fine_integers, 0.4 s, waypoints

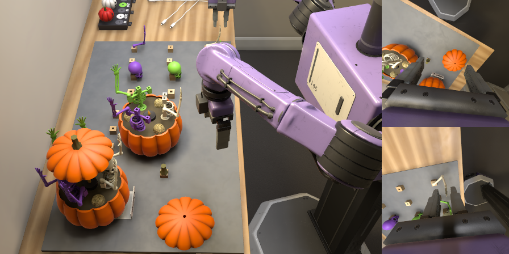R 225 -589 135, 3 1 -100, -96 26 -2, 26. L 424 16 292, 0 0 -100, 0 100 0, 94. Base. Camera 638 666 1100, -15 -63 -76, -97 25 -2
22463,-58903,13522,-18921,24761,-136,2634,42406,1633,29211,-19,31411,-4,9400,0,0,0

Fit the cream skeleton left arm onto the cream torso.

22420,-58927,8304,-18897,24759,-145,2634,42424,1637,29209,-20,31410,-6,9400,1,0,2
